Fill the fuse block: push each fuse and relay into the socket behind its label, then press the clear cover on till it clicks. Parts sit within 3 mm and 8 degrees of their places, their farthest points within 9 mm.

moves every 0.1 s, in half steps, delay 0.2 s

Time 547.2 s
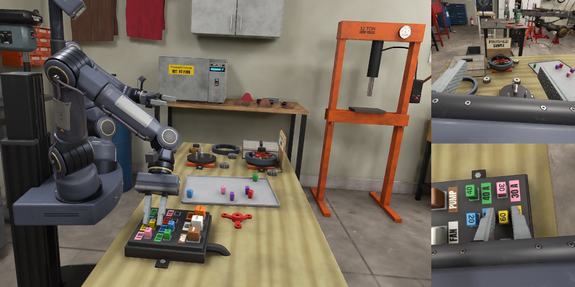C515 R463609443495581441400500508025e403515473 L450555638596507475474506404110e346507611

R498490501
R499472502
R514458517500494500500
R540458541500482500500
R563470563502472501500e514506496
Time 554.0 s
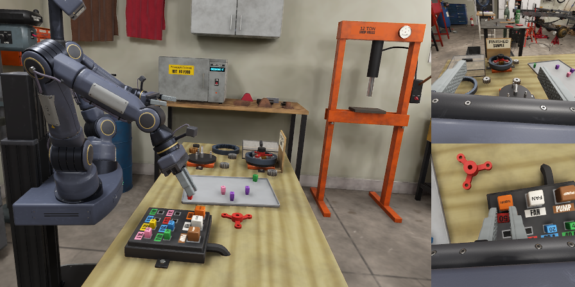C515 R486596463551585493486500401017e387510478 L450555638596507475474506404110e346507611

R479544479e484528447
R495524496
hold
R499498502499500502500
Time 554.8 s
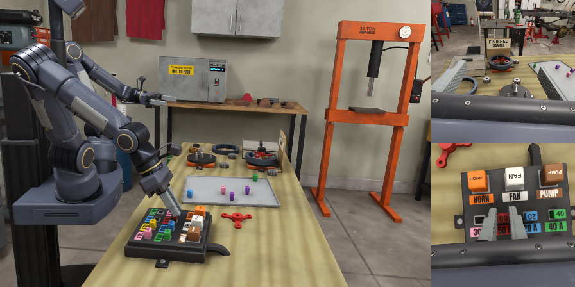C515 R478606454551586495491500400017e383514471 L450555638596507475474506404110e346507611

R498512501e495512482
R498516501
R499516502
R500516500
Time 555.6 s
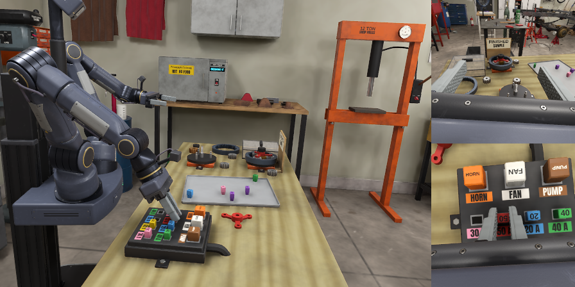C515 R478610454552586495491500400017e383516467 L450555638596507475474506404110e346507611

hold
hold
R498506499
R498498501e493502496
Re493504496
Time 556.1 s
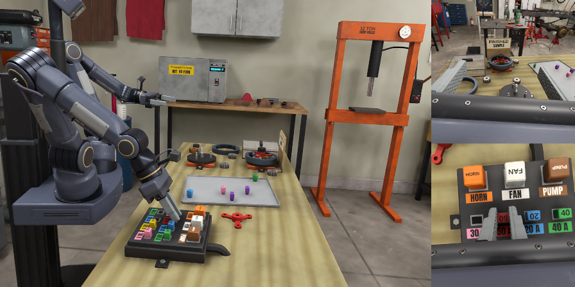C515 R478610454552585495491500400017e383517467 L450555638596507475474506404110e346507611

R499496502
hold
hold
R499496502501500498514
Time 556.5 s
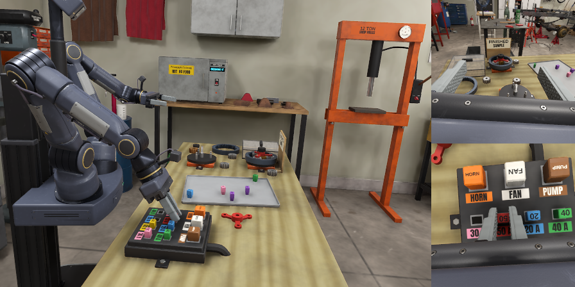C515 R478610454551586495491500400017e382517466 L450555638596507475474506404110e346507611

hold
hold
hold
R498496499
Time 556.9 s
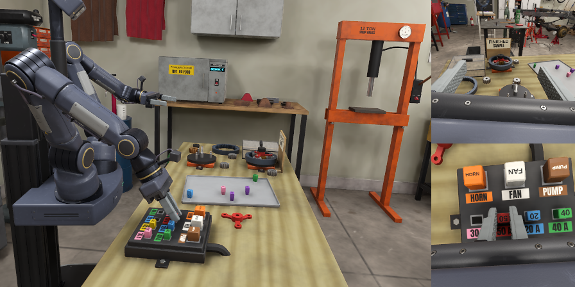C515 R478610454552586495491500400018e382517466 L450555638596507475474506404110e346507611

R499482502
R502464507500498500500e486496504
R515458534500496500500e490500499
R531464564501492498500e507496504
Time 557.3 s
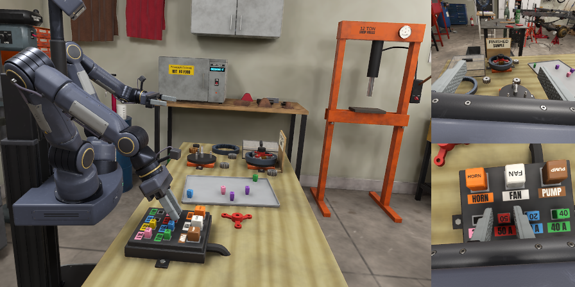C515 R478607454552585496491500400031e382517467 L450555638596507475474506404110e346507611

R544478590499490498500e530492513
R547490600499488496500e542492513
R549498602499488496500e548500500
R549502600501488496500e553510491
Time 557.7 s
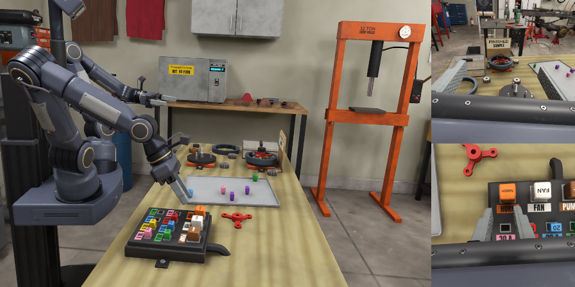C515 R484601465553585498496500400031e383516468 L450555638596507475474506404110e346507611

R549506602501488496500e560516487
R549506602501486496500e565518490
R549504602500486494500e569520491
R548504600502488494500
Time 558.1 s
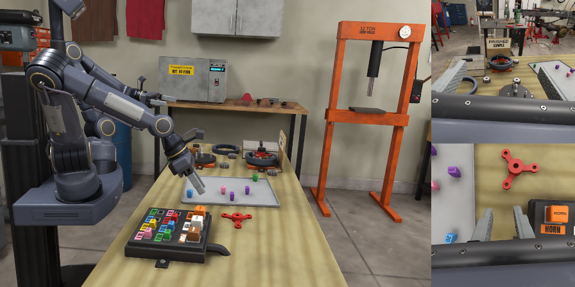C515 R494602486555584502504500400031e394517467 L450555638596507475474506404110e346507611

R547506602501488496500
R546508599501488496500
R545512595501488496500
R539518585501490496500
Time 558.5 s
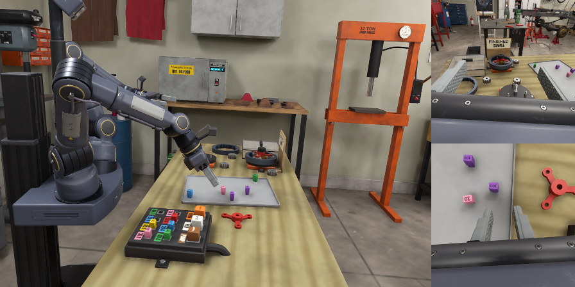C515 R505604509557582508514500401031e409522466 L450555638596507475474506404110e346507611

R529522565501492496500
R516524538
R506516516501498498500
R500504506
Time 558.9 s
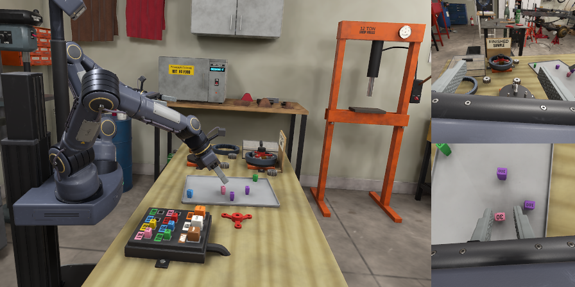C515 R513608524558581512521500402031e425528469 L451555638596507475474506404110e346507611

hold
hold
R498510499
R498522499
R496528501
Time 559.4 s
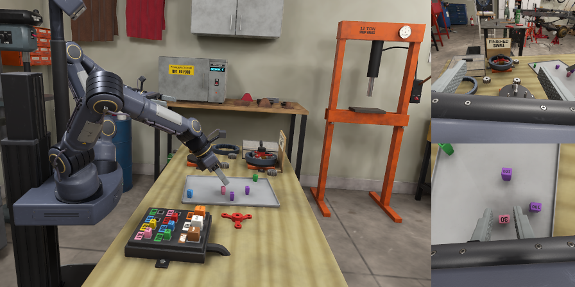C515 R513609526558580513521500402031e427529469 L451555638596507475474506404110e346507611

R498524501500498500500
R498520499
R498514499
R498504499
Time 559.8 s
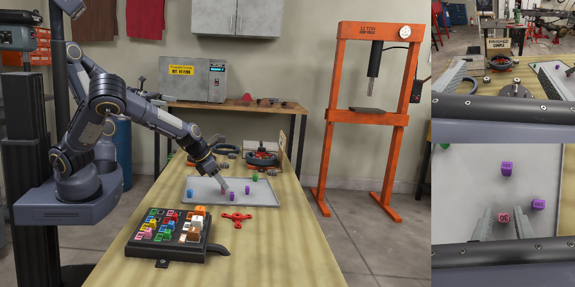C515 R513614526558580513521500402031e429531469 L451555638596507475474506404110e346507611

hold
hold
R498498499500500500469
hold
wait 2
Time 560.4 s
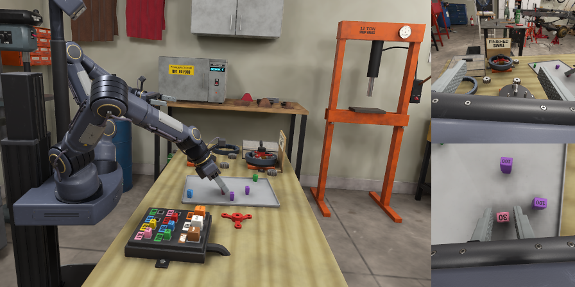C515 R513616525558580513522500402031e430532469 L451555638596507475474506404110e346507611

hold
hold
hold
hold
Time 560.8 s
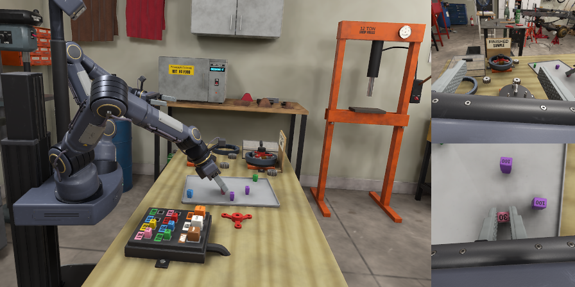C515 R513616525558580513522500402017e430532469 L451555638596507475474506404110e346507611

R498488501
R498468501
R490452485500502500500e469480493
R475446457500506500500e442470485
R458454431500510500500
R448466414500512500500
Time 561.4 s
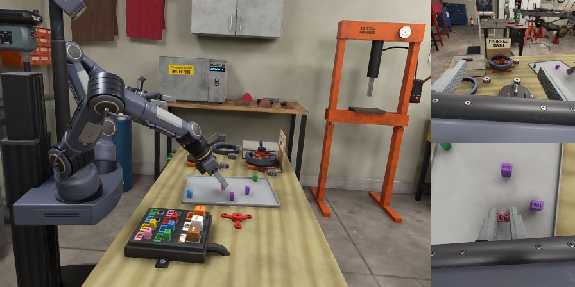C515 R513611524558580513521500402017e427530469 L451555638596507475474506404110e346507611

R443480406500514500500
R442488399500514500500
R444490402498514499500
R442492399498516501500
